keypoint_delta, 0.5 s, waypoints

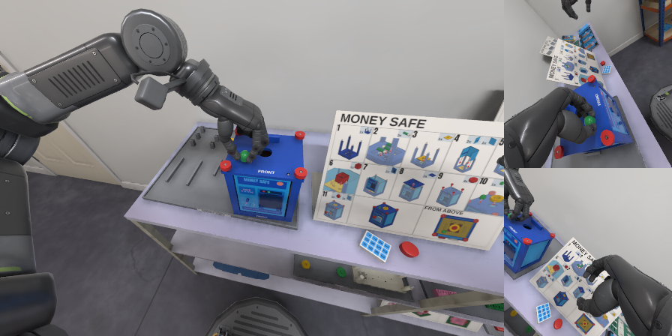R 302 147 111, -2 97 26, -6 -26 96, 40, tips 15 19 124, 24 74 126, 6 74 125, -10 40 66, -21 39 59. L -23 243 269, 1 100 0, -100 1 1, 13, tips 15 -31 124, 24 -57 126, 6 -63 125, -11 -43 55, -22 -42 51. Base. Head 12 38. Camera 470, -2 73 68, 100 3 0

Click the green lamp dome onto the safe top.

R500500500500500500500500500t500500500i500500500m500500500r500500500l500500500 L501505500513499500486500500t501490497i499505498m500505498r500500500l500500500 B500500500
